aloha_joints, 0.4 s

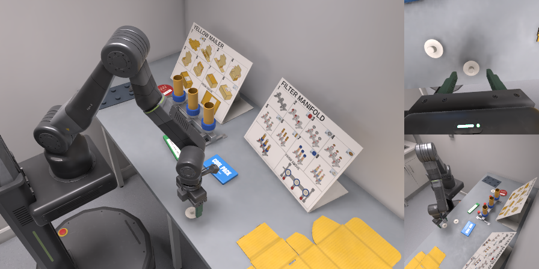R joints 46 47 96 0 36 -47, 328 -378 54, 0 0 -100, 1 -100 0, 70. Torso joints 490. Base. Camera -38 -951 1087, 41 57 -71, 82 -58 0
[0.811, 0.829, 1.679, -0.007, 0.629, -0.815, 0.63, 0.490, 0.000, 0.000, 0.000]

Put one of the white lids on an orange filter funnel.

[0.808, 0.856, 1.681, -0.007, 0.601, -0.812, 0.32, 0.490, 0.000, 0.000, 0.000]
